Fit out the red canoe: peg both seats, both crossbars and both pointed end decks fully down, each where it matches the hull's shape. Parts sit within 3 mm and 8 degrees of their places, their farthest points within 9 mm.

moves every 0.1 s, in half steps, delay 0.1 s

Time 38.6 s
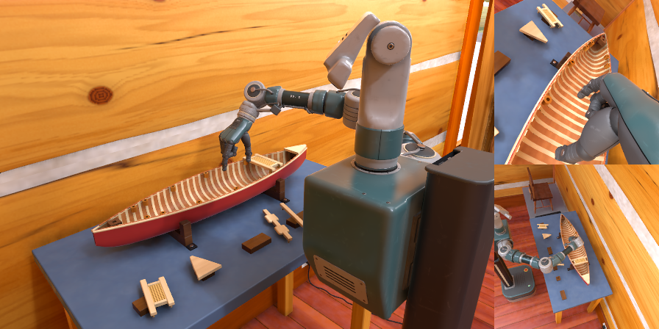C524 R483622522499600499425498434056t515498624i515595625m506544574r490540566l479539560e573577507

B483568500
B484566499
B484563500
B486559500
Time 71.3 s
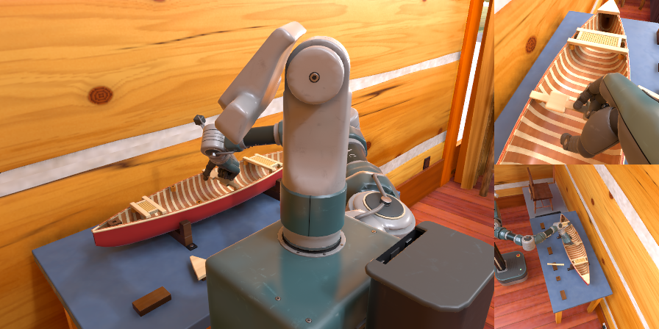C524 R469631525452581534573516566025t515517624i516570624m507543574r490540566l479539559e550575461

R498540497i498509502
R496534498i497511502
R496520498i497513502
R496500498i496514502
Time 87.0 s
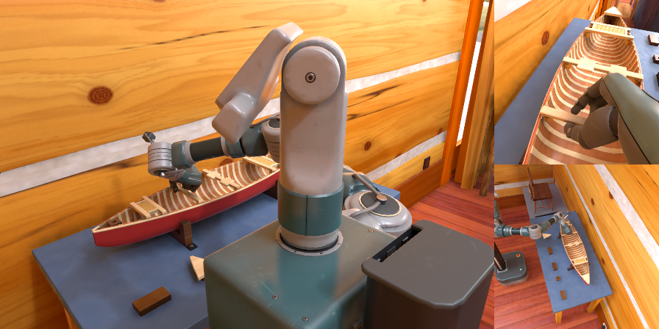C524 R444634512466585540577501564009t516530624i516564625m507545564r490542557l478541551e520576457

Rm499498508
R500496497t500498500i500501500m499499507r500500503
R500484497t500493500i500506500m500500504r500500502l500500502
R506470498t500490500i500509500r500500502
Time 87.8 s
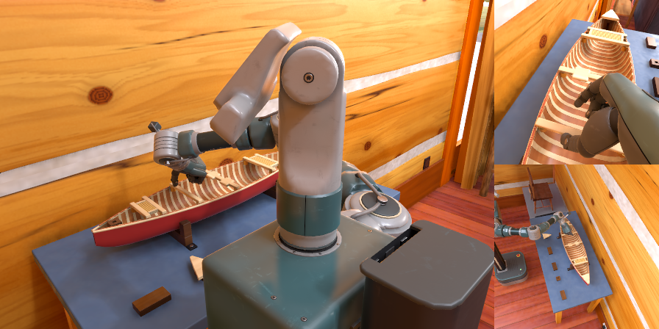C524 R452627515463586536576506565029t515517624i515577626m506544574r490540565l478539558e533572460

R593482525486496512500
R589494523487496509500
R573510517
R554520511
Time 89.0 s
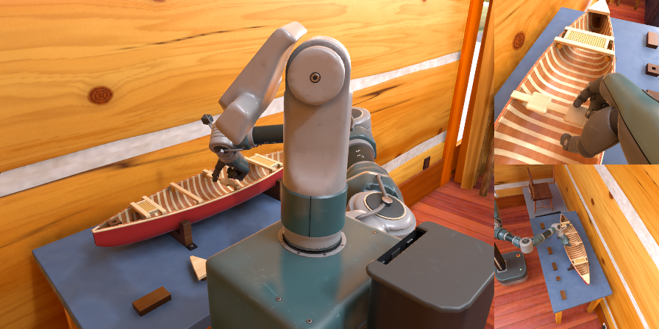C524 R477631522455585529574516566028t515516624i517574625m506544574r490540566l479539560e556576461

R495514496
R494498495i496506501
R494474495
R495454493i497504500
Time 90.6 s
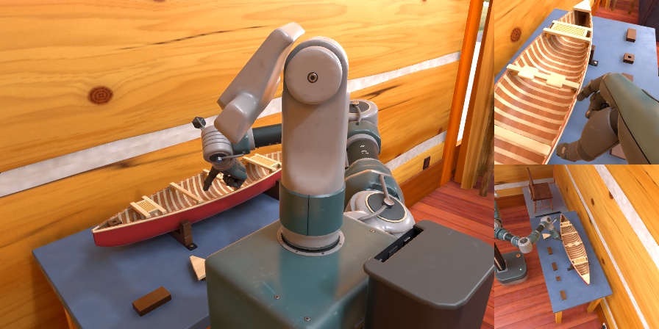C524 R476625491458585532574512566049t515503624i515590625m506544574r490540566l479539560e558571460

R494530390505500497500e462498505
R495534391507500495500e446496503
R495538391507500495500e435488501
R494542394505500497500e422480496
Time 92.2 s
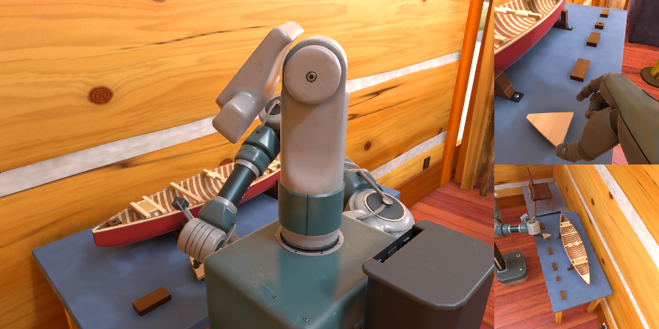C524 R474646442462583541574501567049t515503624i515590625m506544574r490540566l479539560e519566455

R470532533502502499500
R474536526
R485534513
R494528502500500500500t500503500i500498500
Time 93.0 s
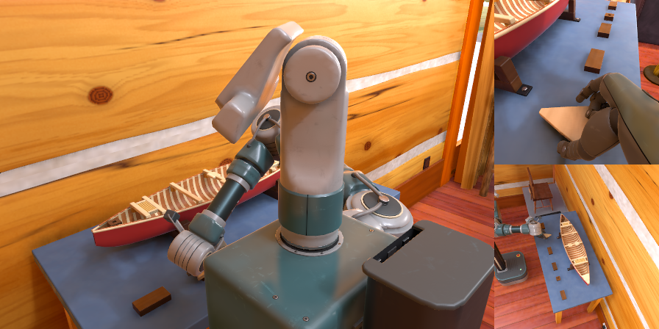C524 R468659449463583542575500566043t515507624i515586625m506544574r490540566l479539560e515574455

Rt500504500i500495500
Rt500504500i500495500
Rt500504500i500495500
Ri500495500
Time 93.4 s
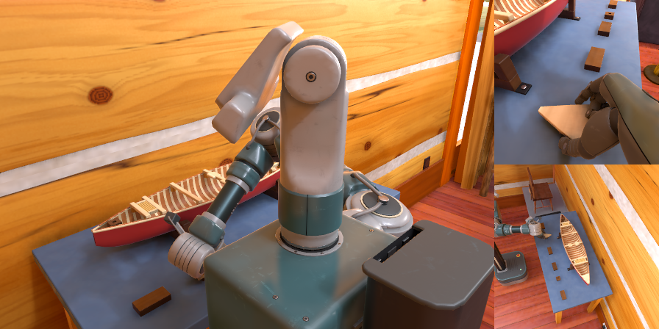C524 R468659449463583542575500566035t515512624i515580625m506544574r490540566l479539560e515574455

Rt500499500i500499500
Rt500506499i500494499m500500499r500500499l500500499
Rt501513499i501488499m500500497r500500497l500500497
Rt501516498i502485498
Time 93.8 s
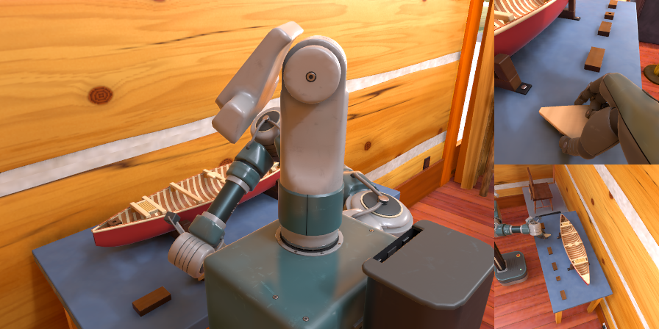C524 R468659449463583542575500566031t515514624i515577625m506544573r490540565l479539558e515574455

R499496498m500500497r500500497l501501497
R500482497t501517498i502483497m500500497r500500497l501501497
R499466498500496500500t500517498m500500497
R494460499500484500500t500517498i501484497m500500497r500500497l500500498
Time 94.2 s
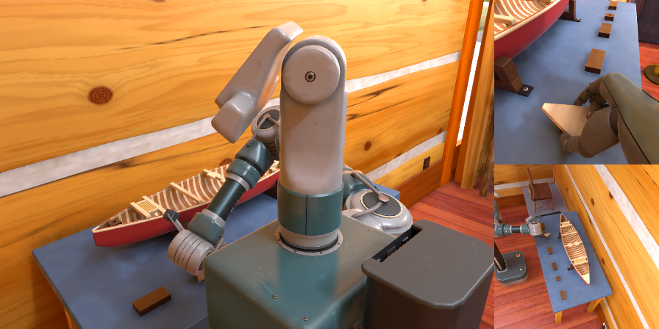C524 R468655449463583541574500567024t516519624i516572625m506544569r490540561l479540555e516571455

R488458504500472500500t499516497i500485497m500500497r500501497l500500498
R479460508500464500500t500514497i501487497m500500497l500500498
R475462510500462500500t500510498i500491498m500500497r500501498l500501498
R471466511500464500500t501506499i501494499m500500497r500501498
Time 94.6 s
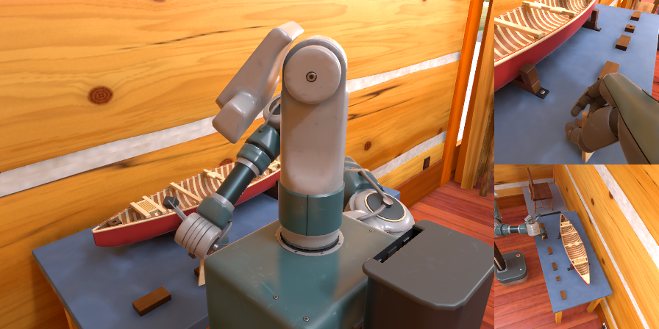C524 R464647451454583531557500582000t516535621i517556622m506544565r490541558l479540552e524563456

R476472507500470500500t499494503i498506503m500499509r500499508l500499507
Rt499495503i499506503
R497496500t499498503i499504503
Rt500503501i500499501
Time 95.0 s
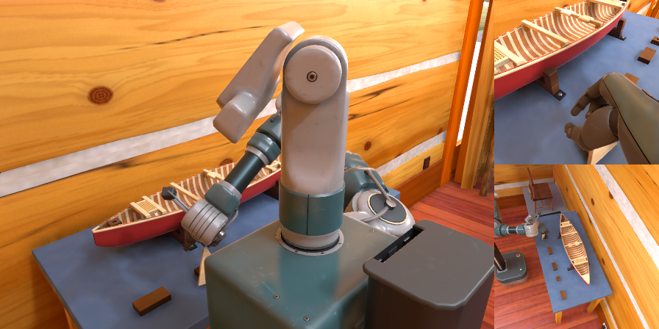C524 R460644452450583525545501589004t515532624i516560625m506543574r490540566l478539559e528560456

Rt500505500i500497500m500501501
Rt500506500i500495500
Rt500505500i500495500
Rt500505500i501495500
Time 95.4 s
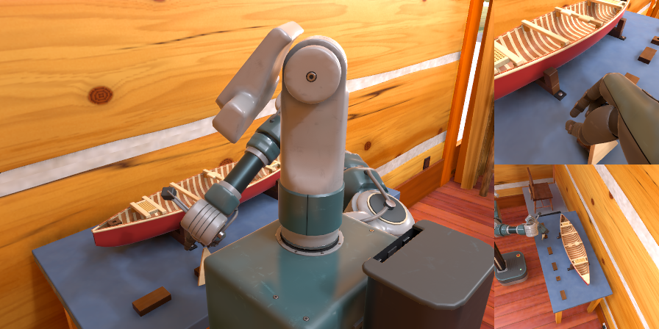C524 R460644452450583525546501589000t515539625i516556626m506544575r490540566l478539559e528561456

R499498496t500501500
R500490497500496500500t500492500i499508500
R500478497497492500500t500486500i499514500
R507474500493484500500t500484500i499517500e559494508
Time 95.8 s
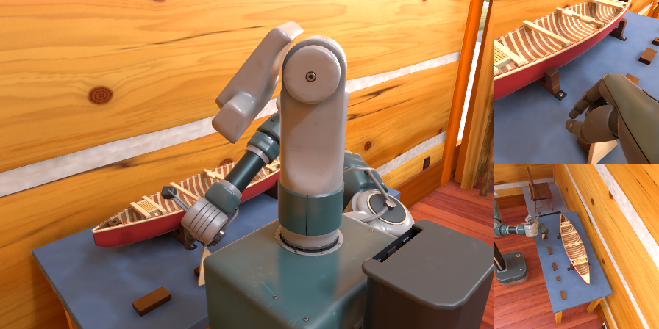C524 R460642452450583523543501590003t515533625i516560626m506544575r490540566l478539559e531559456

R512476504490474502500i499511500e591514515
R519482506487470502500e612528517
R522488507485468503500e617536511
R522492507486466500500e610532501
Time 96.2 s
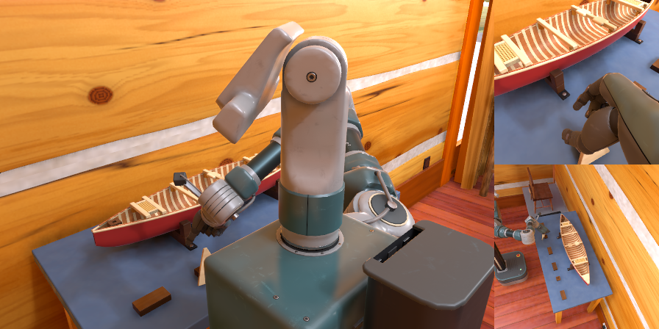C524 R463638453446584504524511596020t515523625i515571626m506544575r490540566l478539559e551564459

R522494507486466500500e602530492
R522496507487466499500e597536489
R523498506486468498500e587534485
R525500507485468496500
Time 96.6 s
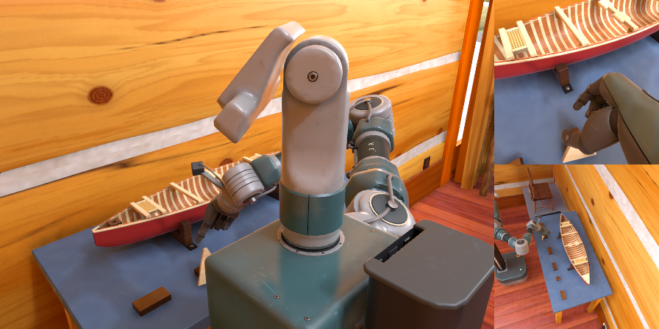C524 R468637454448584482500521598020t515522625i515571626m506544575r490540566l478539559e571570456

R522502507486466498500
R521504505488466496500e555528484
R521506505488466494500
R519510506487466492500
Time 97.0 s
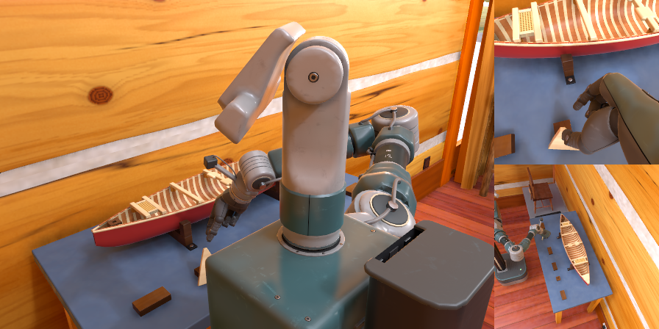C524 R473638455457582462478531592020t515522625i515571626m506544575r490540566l478539559e581575453

R516512506487466492500
R514512502488470494500
R510510500492476496500
R506506498496484498500
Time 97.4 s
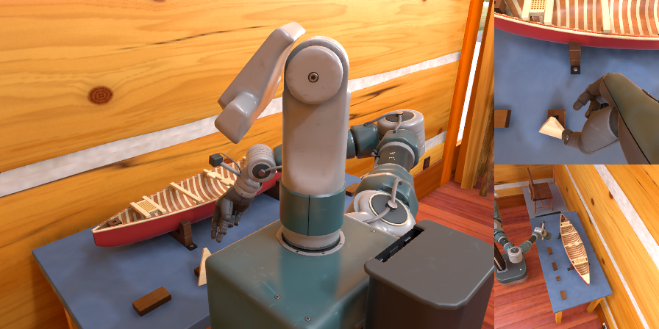C524 R477640456470580448461540583020t515522625i515571626m506544575r490540566l478539559e583576453

hold
R500500497
hold
hold
R494506492502500499500
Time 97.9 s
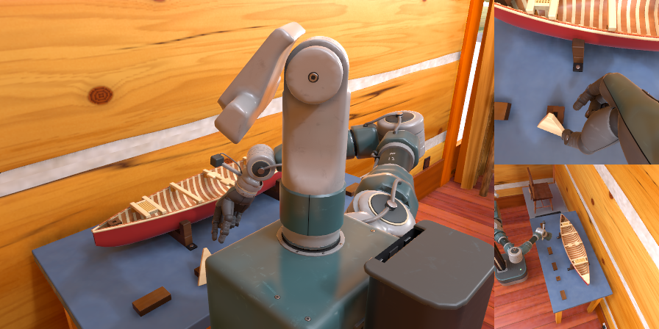C524 R477641456472580446458540581020t515522625i515571626m506544575r490540566l478539559e583576453

R485514481506502498500
R477522474506502498500
R474526469504502499500t500503500i500498500
R479524473504502499500t500507500i500494500
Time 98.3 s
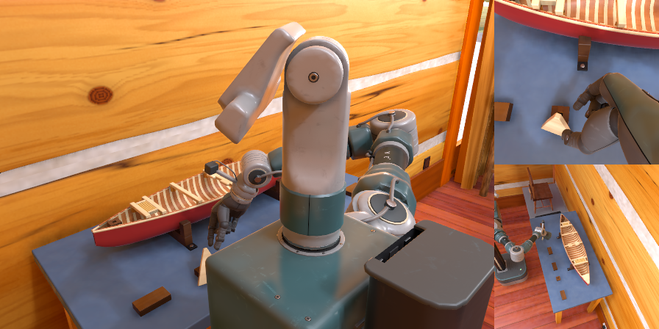C524 R473645452472581449459538583019t515523625i515571626m506544575r490540566l478539559e578576455

R482520478i500494500
R487512485t500506500i500494500
R492508489t500505500i501494500
R497504492t500505500i501494500
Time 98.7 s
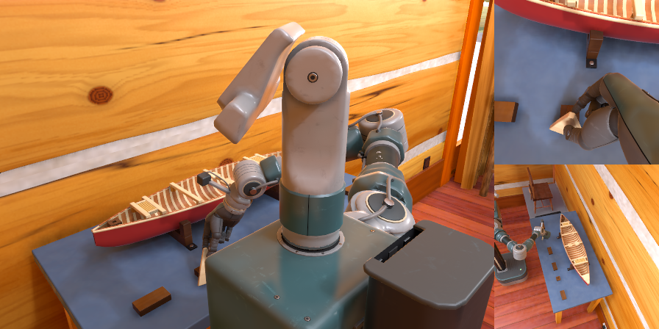C524 R470648449472582450460537584008t515531625i515563626m506544575r490540566l478539559e574576457

Rt500505500i501493500
Rt499505500i500494500
Rt499506500i500494500
Rt500502499i500496499
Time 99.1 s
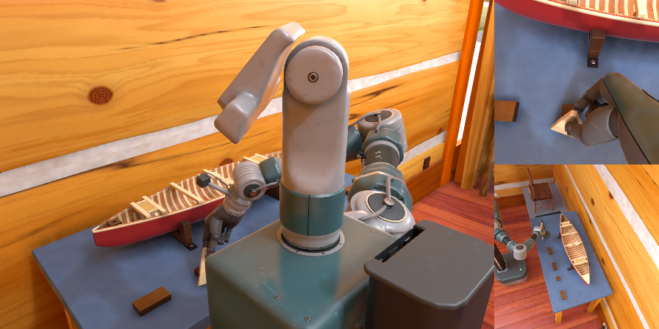C524 R470649448472582450460537584000t515535625i516557626m506544575r490540566l478539559e574576457

Rt501507497i501493497m500500499r500500499
Rt501512495i502489495m500500497r500500497l501500497
Rt502515495i503487495
Ri502487495m500500497r500500497
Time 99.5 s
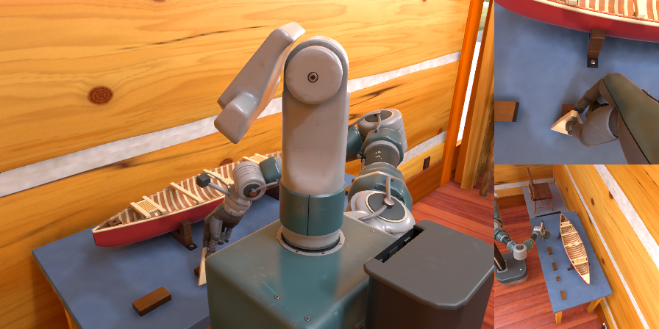C524 R470649448472582450460537584000t515537624i516556625m506544572r490540564l479539557e574576457

Rt502513496m500500497r500500497l501500498
Rm500500497r500500497l501500498
R498494494498508497500m500500497r500500497l500500498
R500490490495516493500m500500497r500500497l500500498
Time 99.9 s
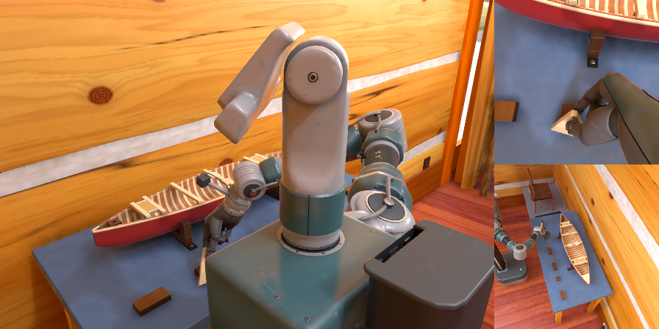C524 R470648448472582450462538584000t515537624i516556625m507544569r490540560l479539555e573576457

R501490484493526493500e491486501
R503494483491532494500m500500497r500501498l500501498
R503496483488536494500
R501498484487536495500m500500497
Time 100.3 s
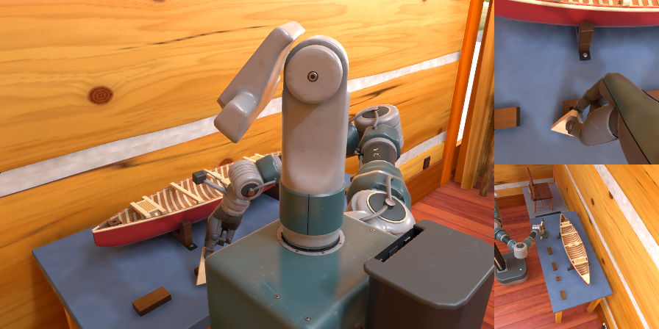C524 R470647446465580452483545587000t515537624i516556625m507544565r491540558l479540552e571574457

R499500484486536498500r499501499l500501499
R497500485487536499500
R495502486487538499500
R495504486486536500500m500501499r500502499l500501499e487494502
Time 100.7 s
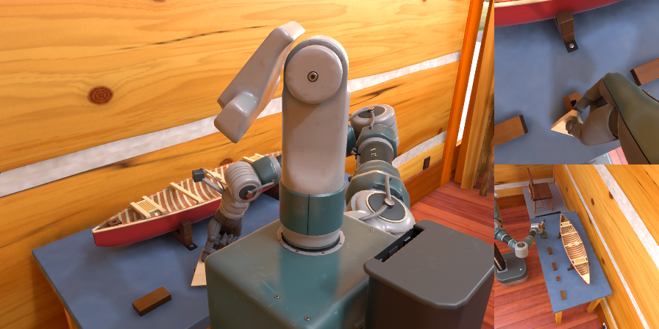C524 R470647443454576455507554584000t515537624i516556625m507544564r490541557l478541551e569574458

R494504487486536500500e485496503
R492502489486536500500
R490504490487536502500
R490506492488536504500
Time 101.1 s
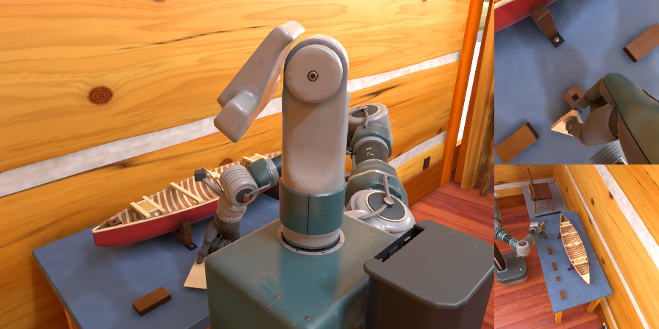C524 R468648442442571461528562573000t515537624i516556625m507545563r490543556l478542551e565574459

R491506494488536504500
R492508496486538505500
R492508499487538506500
R492510499489536508500
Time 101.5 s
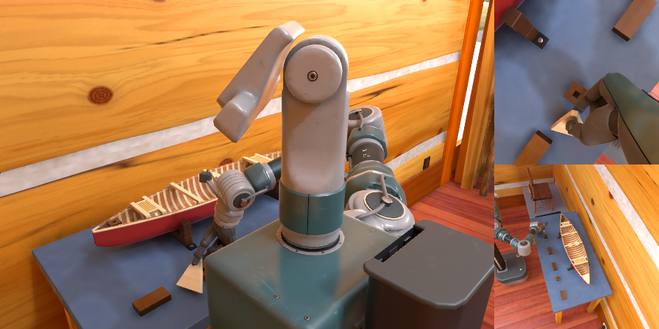C524 R465650442430566472544570557000t515537624i516556625m507545563r490543556l478542551e563576460

R490510500490536510500e494508502
R493512500490536510500
R494512502491532509500
R497512502492526506500
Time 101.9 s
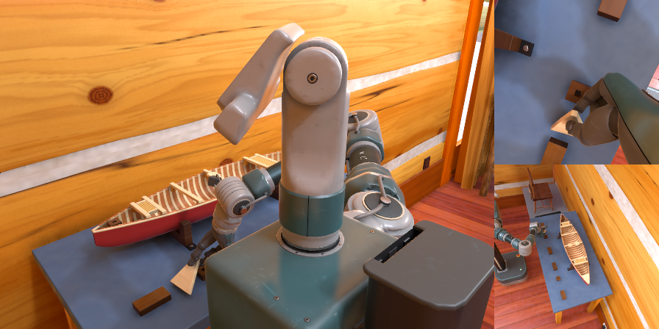C524 R463652443421560486551576539000t515537624i516556625m507545563r490543556l478542551e562578460

R498508501495516503500
R499504498498508501500
R500500497
hold
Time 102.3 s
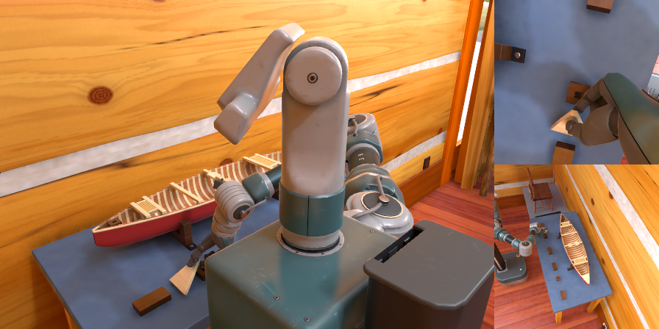C524 R463653444419558491553578533000t515537624i516556625m507545563r490543556l478542551e561579460

hold
R500502497
R502504499t502511497i502488496
R503504498t501505498i501495498
Rt500499500i500501500
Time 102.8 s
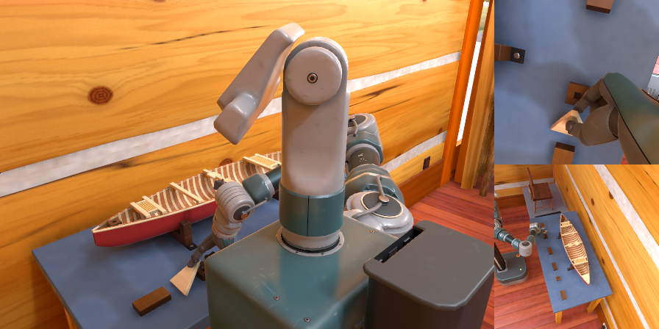C524 R463654444419559491553578533000t515536624i516556626m507545563r490543556l478542551e562580460

R499500496
Rt500499500i500501500
Rt500498500i499502500
Rt500496500i499504500
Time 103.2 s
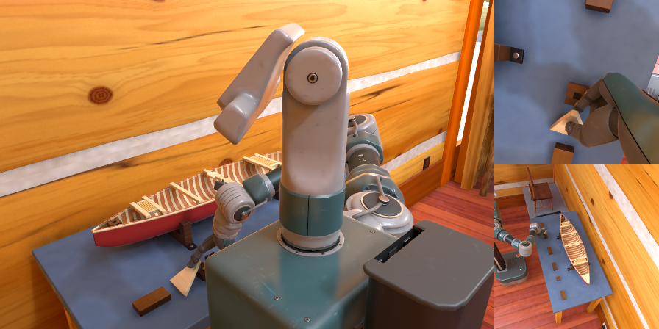C524 R463654444419559491553578533002t515534624i516558626m507545563r490543556l478542551e561580460

hold
Rt500498500
hold
hold
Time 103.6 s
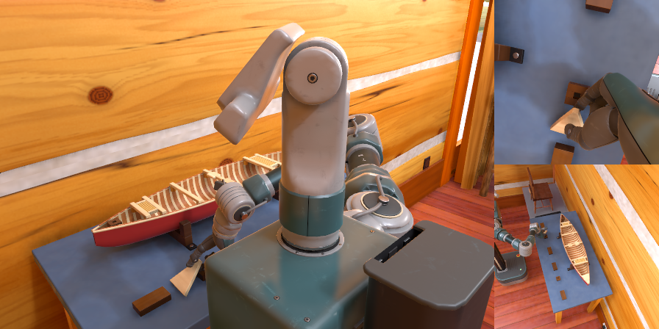C524 R463654444419559491553578533007t515531624i515562626m507545563r490543556l478542551e561580460

R506500501
R512502506
R518504512
R520502515
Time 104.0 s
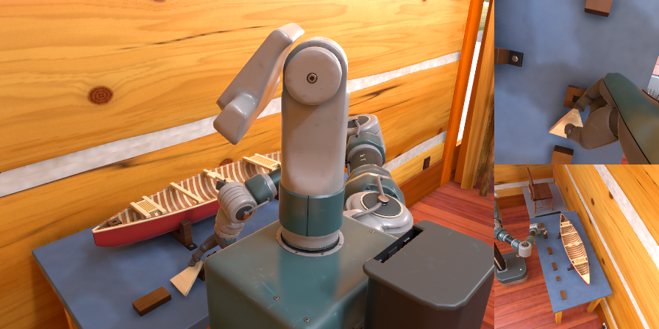C524 R465655445419558491553578533007t515531624i515562626m507545563r490543556l478542551e564580460

R521500517
R521500517m500500502r500498502l500499501
R523498518m500499507r500497504l501498505
R523496518m500499505r500498506l500498504e532498490
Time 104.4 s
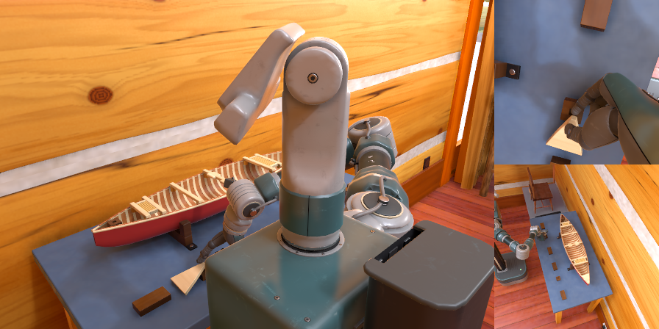C524 R470655449419558491553578533007t515531624i515562626m507545565r490541558l478541552e571581458

R518490515502498496500t501494500i500506500m500499507l501498504e517488493
R510480508502496489500t500499500i500502500m499499505r500500502l501499504
R503474498500494478500t500495500i500505500m499500505r500500502l501500504
R500472493498490470500t500492500i500508500r500500502
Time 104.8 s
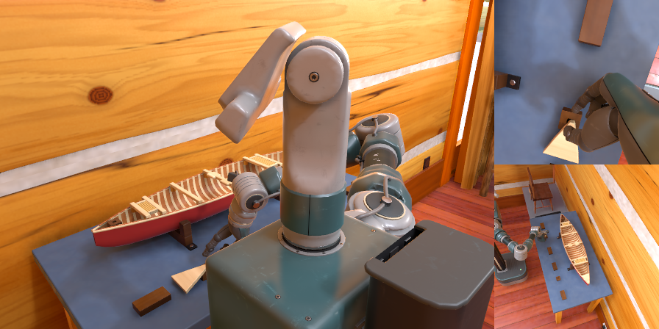C524 R473652452424565489558574535011t515528624i515566626m506543573r490540563l479539558e571578458

R496474488499488464500t500486500i500514500r500500502l500500502
R496478483499488464500t500483500i499517500r500500502
R493480480502488464500t500482500i500517500r500500502
R491482480502488464500t500482500i500517500
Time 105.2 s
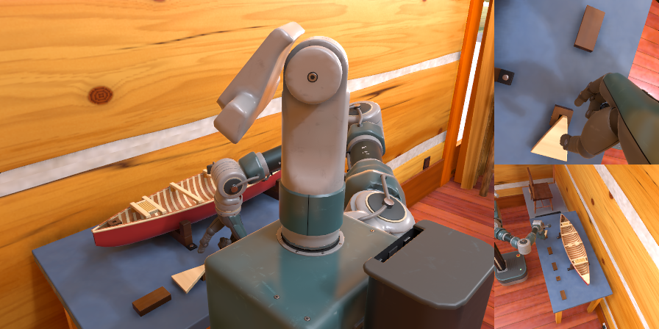C524 R473648449445582483572557541039t515510625i515585626m506544574r490540565l479539560e558570459

R490486478501488463500t500484500i500514499
R490488478501488463500t500484498i500515497
R488490476502488464500i500510498
R488492476502488464500
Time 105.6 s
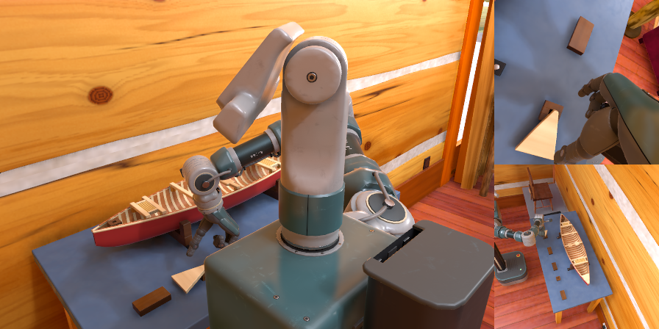C524 R472645445470593480580536548069t515490623i515604624m506544574r490540566l479539560e541565459

R487494475502488464500
R486496476502488464500
R486498476502488464500e416492478
R486500476502488464500
